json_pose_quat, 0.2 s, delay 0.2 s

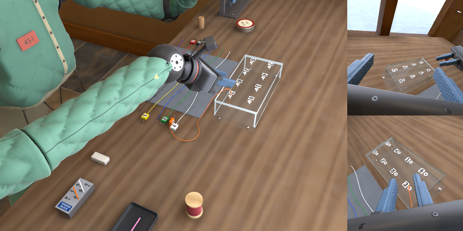R 767 7 126, 49 66 -56, 80 -60 0, 30. L 745 304 219, 69 -69 -22, -68 -72 12, 110. Camera 972 -716 709, -33 65 -69, 91 40 -5
{"right": {"position": [0.767, 0.007, 0.126], "rotation": [0.210, -0.789, -0.396, -0.419], "gripper": 0.030}, "left": {"position": [0.745, 0.304, 0.219], "rotation": [0.275, 0.739, -0.255, 0.560], "gripper": 0.110}}

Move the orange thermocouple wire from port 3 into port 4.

{"right": {"position": [0.771, 0.012, 0.111]}, "left": {"position": [0.745, 0.304, 0.218], "rotation": [0.275, 0.738, -0.255, 0.560]}}
